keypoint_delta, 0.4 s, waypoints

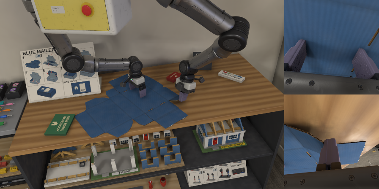R 141 781 1046, -19 97 -15, 61 0 -79, 0. L -99 809 1189, 0 100 0, -58 0 82, 93. Base. Camera 824, -5 58 82, 100 9 0

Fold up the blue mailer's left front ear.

R463467510535505540533507540 L499506500499501504503501496 B500500500
